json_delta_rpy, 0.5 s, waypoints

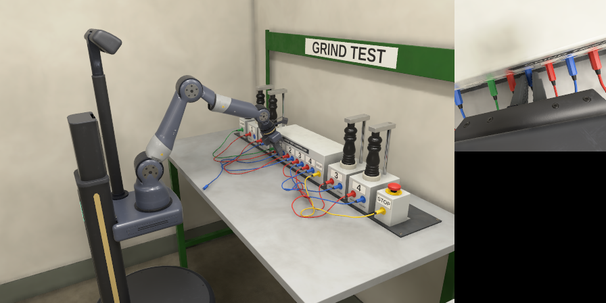R 657 -70 911, 43 0 -90, -1 -100 0, 11. Base. Camera -246 -1477 1581, 38 85 -37, 90 -43 -5

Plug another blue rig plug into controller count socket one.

{"arm": {"position": {"x": -0.1, "y": 1.0, "z": 1.5}, "rotation": {"roll": 0.0, "pitch": -0.5, "yaw": 0.4}, "grip": 0.24}, "base": {"forward": -0.1, "left": -0.3, "turn_left": 0.0}}
